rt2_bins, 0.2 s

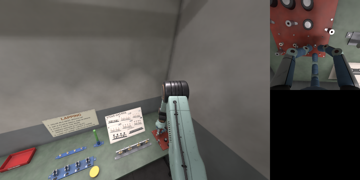R 306 -369 52, 0 0 -100, 70 71 0, 19, tips 0 -17 147, 15 8 146, -15 9 147. Base. Camera 41 152 800, 67 -56 -49, -64 -77 0

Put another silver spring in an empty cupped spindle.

0 128 128 125 128 128 128 222 128 128 128 128 128 128 128 128 128 128 128 128
